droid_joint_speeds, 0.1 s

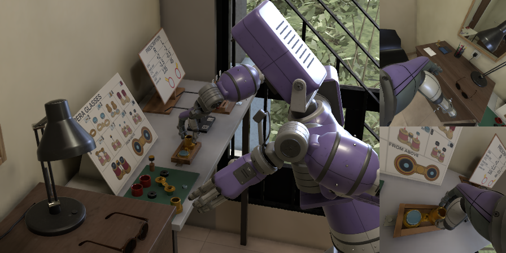R joints 105 83 -93 116 44 -71 86, 470 -423 52, 0 0 -100, 75 -66 0, 35, tips 15 22 124, 24 72 126, 6 72 125, -10 40 65. L joints 102 138 -38 134 121 -61 81, 296 363 383, 48 -57 -67, -62 -76 20, 96, tips 15 12 123, 21 -106 124, 4 -106 125, -13 -107 122. Torso joints 418. Base. Camera 162 1536 1169, 14 -87 -48, -99 -14 -2

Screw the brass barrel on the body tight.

[-0.01, 0.02, 0.01, 0.02, 0.00, 0.01, 0.00, 0.64, 0.000, 0.000, 0.000, 0.000, 0.000, 0.000, 0.000, 0.000, 0.000, 0.000, 0.000, 0.000, 0.02, 0.02, 0.01, 0.01, 0.02, -0.01, -0.01, 0.00, 0.000, 0.000, 0.000, 0.000, 0.000, 0.000, 0.000, 0.000, 0.000, 0.000, 0.000, 0.000, 0.000, 0.000, 0.000, 0.00]
